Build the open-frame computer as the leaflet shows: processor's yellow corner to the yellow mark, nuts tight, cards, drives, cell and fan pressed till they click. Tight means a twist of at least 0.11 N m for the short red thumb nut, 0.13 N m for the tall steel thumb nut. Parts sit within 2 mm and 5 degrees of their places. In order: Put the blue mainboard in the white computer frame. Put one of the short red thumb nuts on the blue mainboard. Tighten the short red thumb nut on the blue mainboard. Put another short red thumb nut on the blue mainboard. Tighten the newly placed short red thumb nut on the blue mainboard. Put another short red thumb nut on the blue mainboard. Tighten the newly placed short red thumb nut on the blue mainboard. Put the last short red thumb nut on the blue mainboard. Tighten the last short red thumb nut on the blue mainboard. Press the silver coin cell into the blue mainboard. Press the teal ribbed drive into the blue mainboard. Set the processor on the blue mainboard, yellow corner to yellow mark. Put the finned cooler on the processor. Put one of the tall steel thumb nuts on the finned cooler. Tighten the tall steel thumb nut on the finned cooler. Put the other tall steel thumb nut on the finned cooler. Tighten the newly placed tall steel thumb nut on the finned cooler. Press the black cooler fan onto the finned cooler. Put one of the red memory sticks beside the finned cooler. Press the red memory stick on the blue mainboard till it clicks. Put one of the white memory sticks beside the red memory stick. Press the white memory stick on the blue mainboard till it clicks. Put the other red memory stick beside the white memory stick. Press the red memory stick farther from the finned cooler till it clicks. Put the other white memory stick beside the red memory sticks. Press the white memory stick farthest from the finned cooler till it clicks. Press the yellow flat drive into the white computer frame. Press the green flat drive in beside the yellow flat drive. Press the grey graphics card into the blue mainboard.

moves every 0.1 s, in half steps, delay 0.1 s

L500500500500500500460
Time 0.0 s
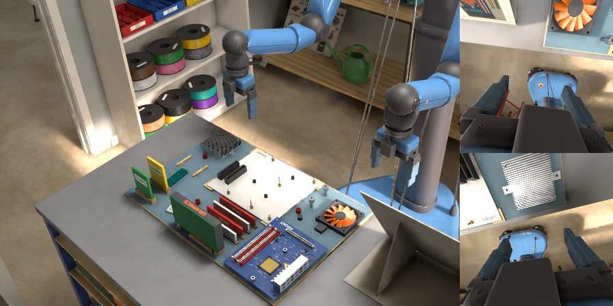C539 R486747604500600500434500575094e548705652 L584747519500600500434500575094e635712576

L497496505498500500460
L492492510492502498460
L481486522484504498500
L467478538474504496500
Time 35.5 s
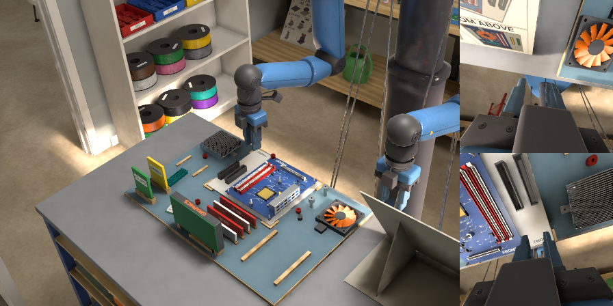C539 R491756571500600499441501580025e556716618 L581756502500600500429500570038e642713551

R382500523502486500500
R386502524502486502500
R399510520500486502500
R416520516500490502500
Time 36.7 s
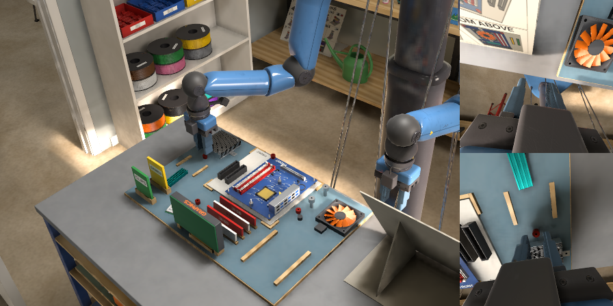C539 R456763578500600500429500571025e531715606 L581756502500600500429500570038e642713551

R500524498
R500530498
R500528500
R500516500500500500500
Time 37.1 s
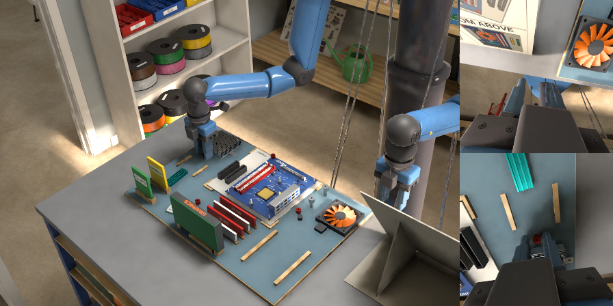C539 R456769578500600500429500571025e531715606 L581756502500600500429500570038e642713551

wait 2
R500498500500500500481
hold
R500500500
hold
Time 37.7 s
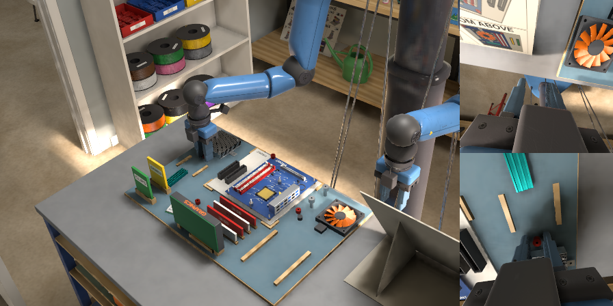C539 R456770578500600500429500571025e531715606 L581756502500600500429500570038e642713551

hold
hold
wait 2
R502484498
R509466496500504500500
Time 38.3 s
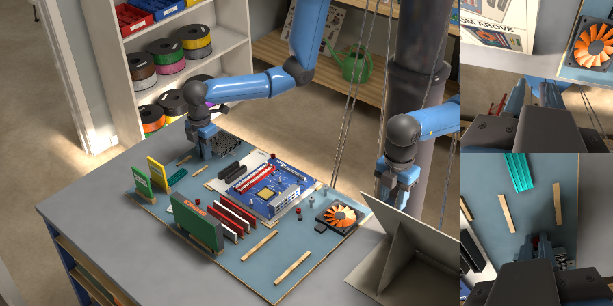C539 R456770578500600500429500571013e531715606 L581756502500600500429500570038e642713551

R532454487500510500500
R557454474500518500500
R582468461500526498500
R601486453500530498500
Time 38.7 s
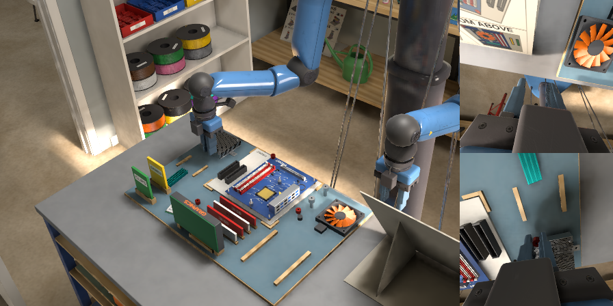C539 R461763576499600500433500575013e536716607 L581756502500600500429500570038e642713551

R607496450500532498500
R607500450498534498500
R605500450498534500500
R605500450498534500500
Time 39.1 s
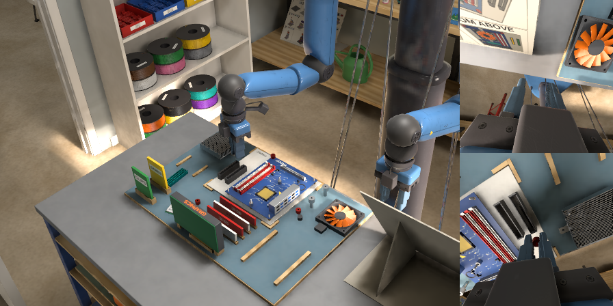C539 R482759565500600501452499588013e547717612 L581756502500600500429500570038e642713551

R605500450498534498500
R607502450498532498500
R608502448498532498500
R605502450498534498500
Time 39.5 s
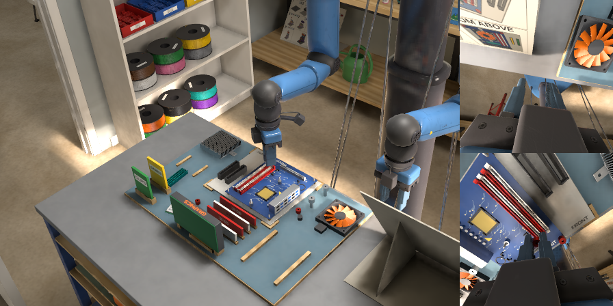C539 R508759553499600500479500598013e551716619 L581756502500600500429500570038e642713551

R601504451498532498500
R592506455498530498500
R567510468500522498500
R541514481500512498500
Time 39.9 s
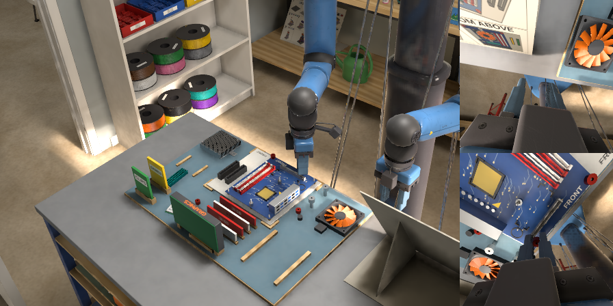C539 R530760542499600500503500600013e548716619 L581756502500600500429500570038e642713551

R519510490498506498500
hold
hold
hold
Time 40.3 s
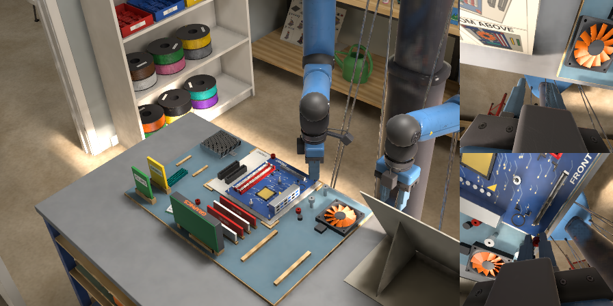C539 R535762540500600500509500600013e547716618 L581756502500600500429500570038e642713551

R502500500
R502502500
R502506502
R500512502502500500500
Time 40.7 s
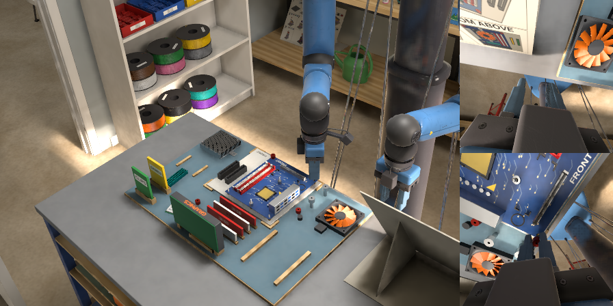C539 R536762540500600500509500600013e547716618 L581756502500600500429500570038e642713551

R500516502
R500514500
hold
hold
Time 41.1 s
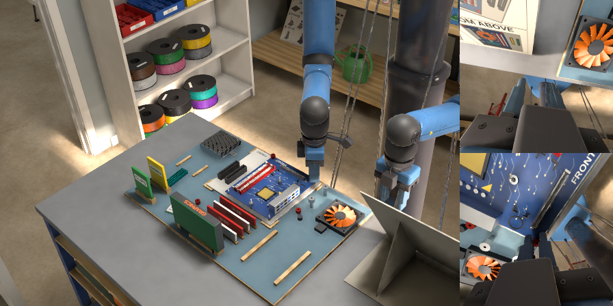C539 R536765540500600500509500600013e547716618 L581756502500600500429500570038e642713551

R500502500500500500510
R500502500500500500504
hold
hold
hold
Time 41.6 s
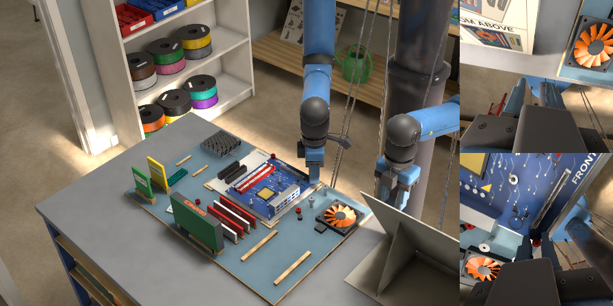C539 R536765540500600500509500600019e547716618 L581756502500600500429500570038e642713551

hold
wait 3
R488500499
R484500497
R514500491
